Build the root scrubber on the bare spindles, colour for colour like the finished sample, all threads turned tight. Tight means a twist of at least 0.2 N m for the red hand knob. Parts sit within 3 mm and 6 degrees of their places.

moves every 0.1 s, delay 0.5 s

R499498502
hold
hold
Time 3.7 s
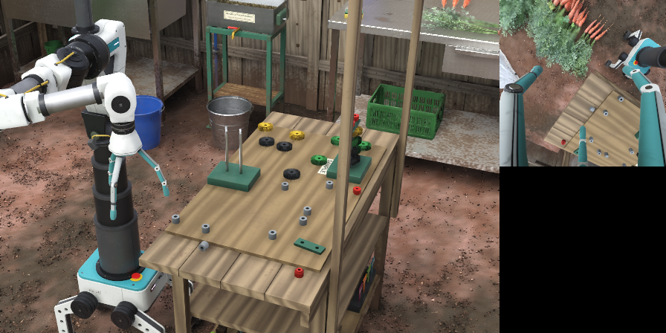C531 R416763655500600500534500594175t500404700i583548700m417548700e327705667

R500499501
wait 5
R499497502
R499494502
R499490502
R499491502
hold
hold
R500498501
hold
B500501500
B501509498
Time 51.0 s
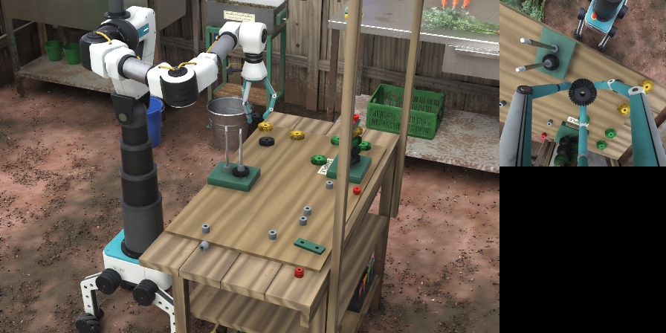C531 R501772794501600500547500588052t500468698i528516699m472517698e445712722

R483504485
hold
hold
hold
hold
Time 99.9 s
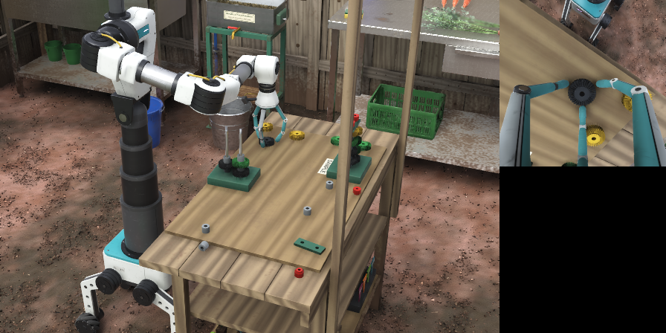C531 R514817835500600500537500593061t500462699i532518699m468518699e464736758

R498479498t500521495i471483490m528482490
R495465492t500518496i474484492m525483492
R490455486t500516497i476485493m523485493
R486449478t500515497i478487493m522486493e494472472
R483448472t500514497i479488494m521487494
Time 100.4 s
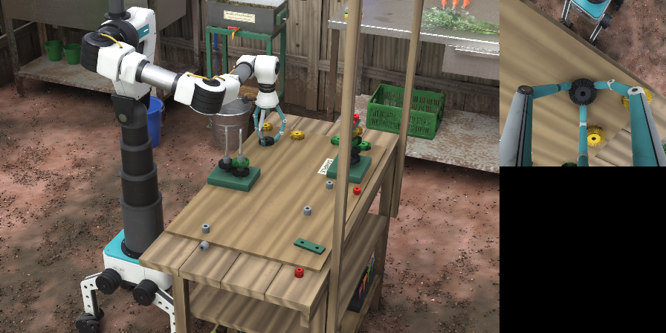C531 R514817835500600500537500593051t500468698i528516699m473517699e464736758

R481450467i480488494m520488494
R479452464t500514497i480489494m519488494
R477455462t500513497
R476457460
R476461459
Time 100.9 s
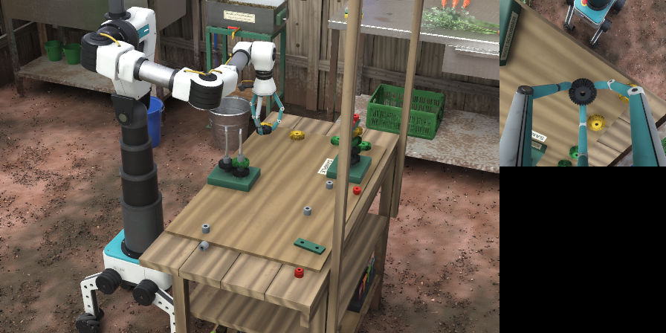C531 R511800828501600500537500593052t500468699i528516699m473516699e463728751

R475463457
R474466455
R473469453
R472474451e459485461
R471479450
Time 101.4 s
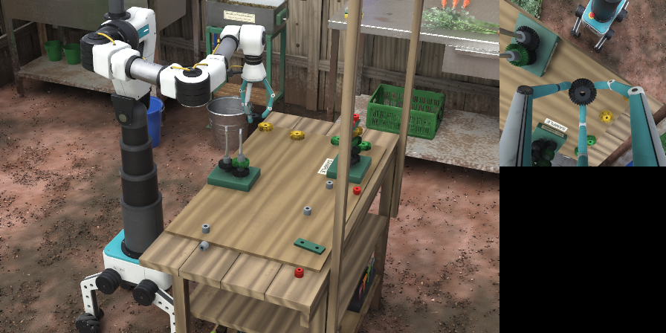C531 R502782813501600500537499593052t500467699i528516699m472516699e455717734

R471487451t500515497i480488494m521489494
R473495454
R478501464
R484504475
R491503488
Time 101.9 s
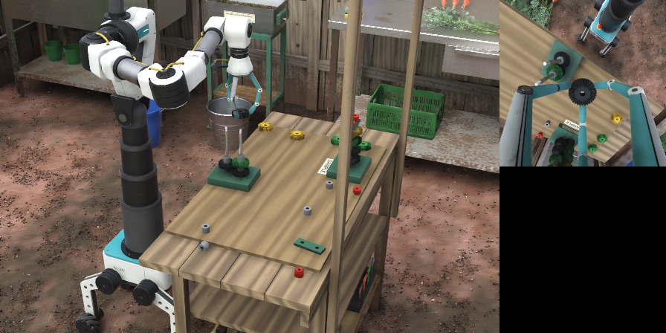C531 R489767790501600500537499593052t500467699i528516699m472516699e440710717

R497502496t500514497i480489494m519488494
hold
hold
hold
hold
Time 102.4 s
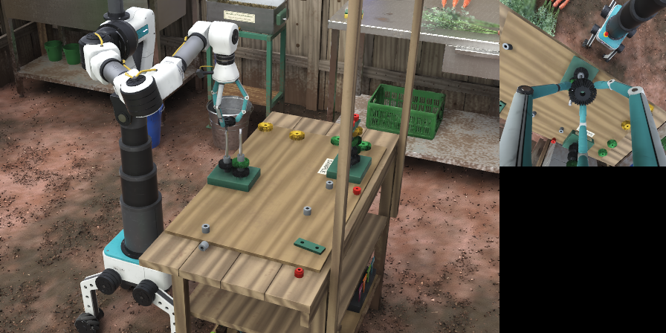C531 R479765773500600500537499593052t500467699i528516699m473516699e422710705

R500500502
R500501502
R500504502
R500505502
R499506502
R499506501
R499506501
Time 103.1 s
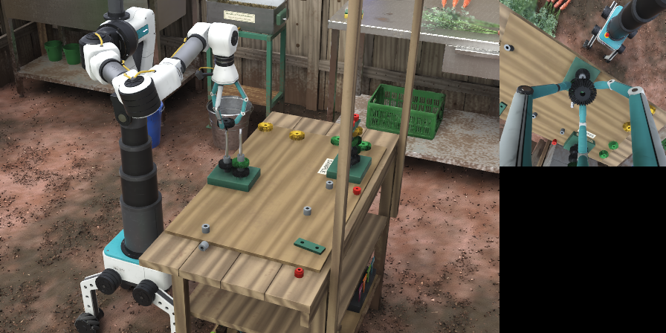C531 R479766772500600500537500593052t500467699i528516699m472516699e421710704

R500505501
R500505502
R500506502
R499506502
R499506501
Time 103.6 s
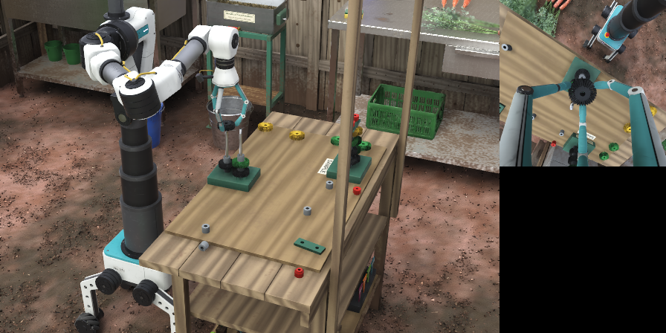C531 R479769772500600500537500593052t500467699i528516699m472516699e421712704

R499505501
hold
hold
hold
R499508502
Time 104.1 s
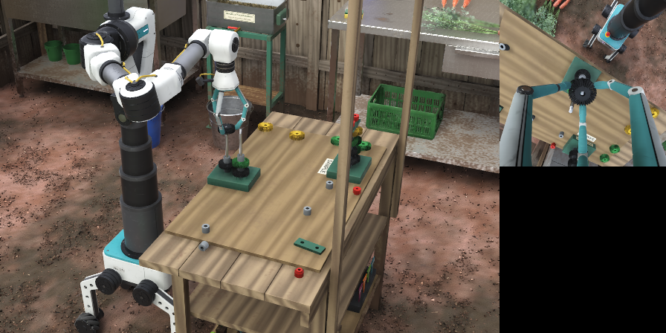C531 R479772772500600500537500593052t500467699i528516699m472516699e421714704

R499518502
R499531502
R500537501i480488494m521489494
R500540501e494520499
R500538501e494517499
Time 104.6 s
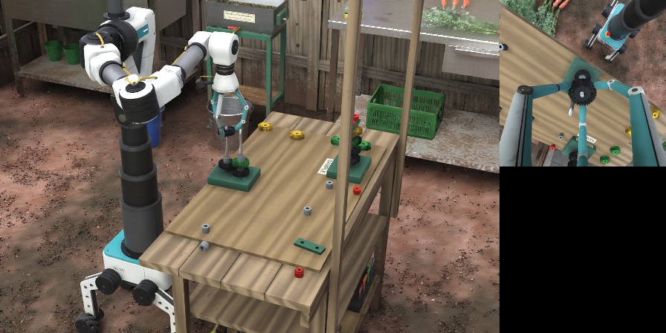C531 R479773772500600500537500593052t500467699i528516699m472516699e420714704

R499531502e494515499
R499522502
R499512502
hold
hold
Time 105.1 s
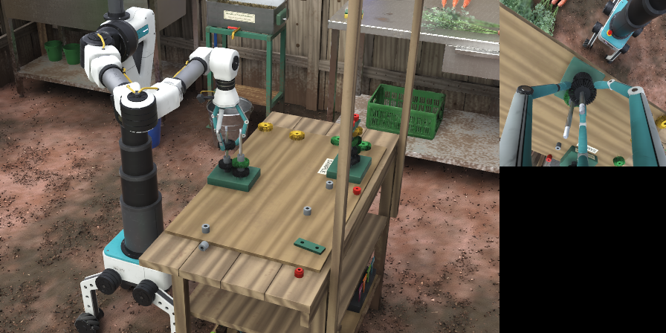C531 R479788772500600500537500593052t500467699i528516699m473516699e419722704

hold
Rt500507499i489494498m510494498
Rt500501500i500500501m500500501
R500498501t500499500i501500500m499501500
Rt500499500i501501500m499501500
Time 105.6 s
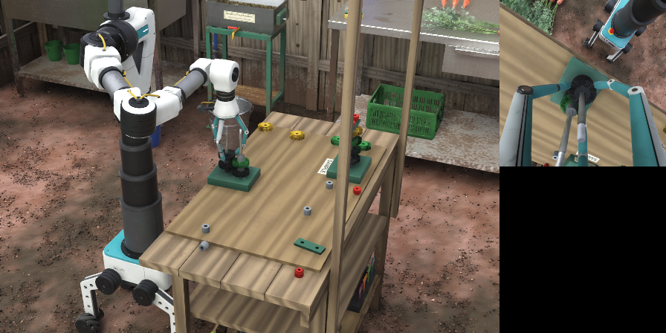C531 R479796772500600500537500593052t500467699i528516699m473516699e419726704

Rt500498499i501501499m499501499
Rt500498500i502501500m498501500
Rt500497500i502501500m498501500
R499499502i503502500m497502500
R499496502
R499489502t500499501m498501500
R500479501
R500468501
R500456501
R499446502
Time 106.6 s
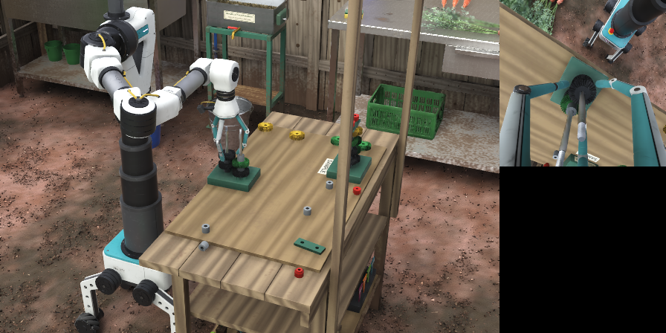C531 R479796772500600500537500593062t500462699i532519699m468519699e419726704

R499442502
R499445502
R499454497
R498467488
R495483474500499501500e477492489
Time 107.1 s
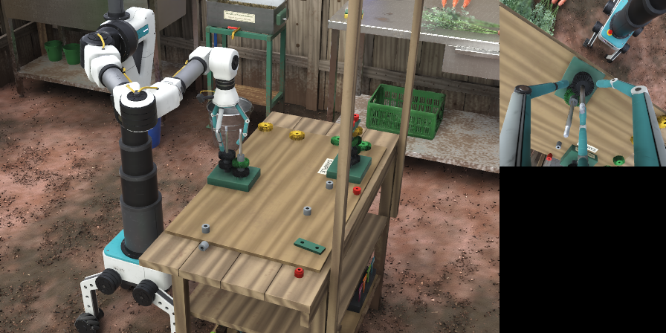C531 R479786772500600500537500593064t500461700i533519699m467519699e419721704

R493498461500498501500e465498484
R491510450500497500500
R490518444500496500500
R489523442499496500500
R489526442499496500500
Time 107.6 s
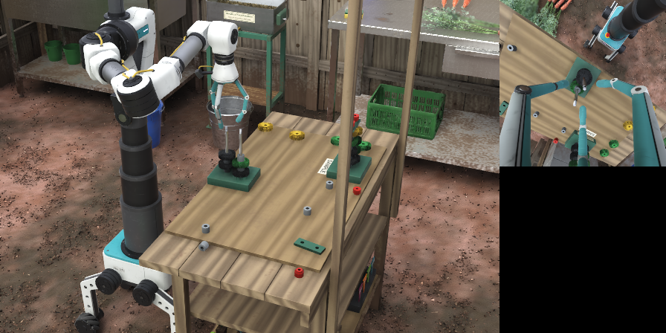C531 R479763770500600500537500593064t500461700i533519699m467519699e420710703

R490527442499496500500
R490528443499496500500
R490529444499496500500
R490530444499496500500
R490530444499496499500
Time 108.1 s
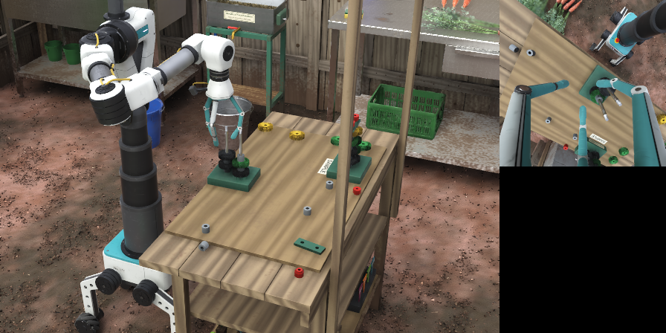C531 R474769747500600500532500595064t500461700i533519699m467519699e402712697

R490531444499496499500e471504499
R490531444499496499500e475504500
R491531444500496500500e480503500
R491531446500497500500
R491531447499497500500
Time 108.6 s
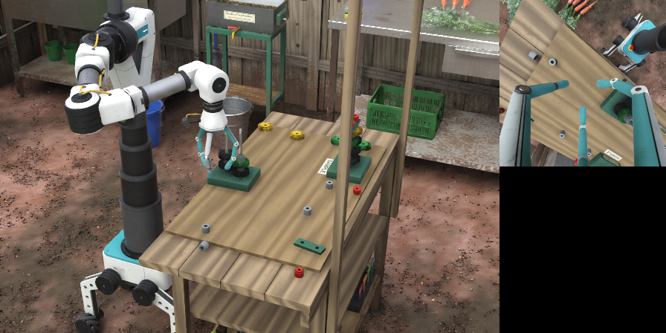C531 R470781723499600500526500596064t500461700i533519699m467519699e385717694

R491528453499497499500
R492523460499497499500
R494517469
R496512479499499500500
R498507488
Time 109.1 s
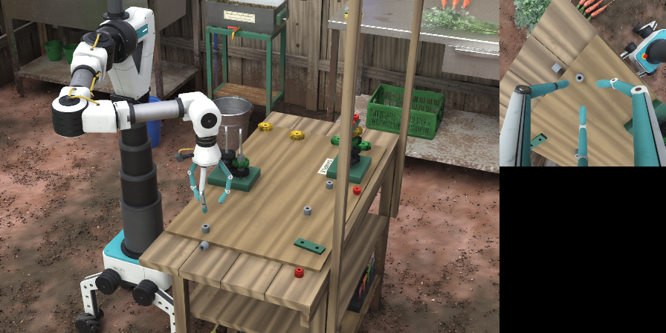C531 R466797695499600501520499598064t500461700i533519699m467519699e375719694

hold
R499500500
hold
hold
R500490504
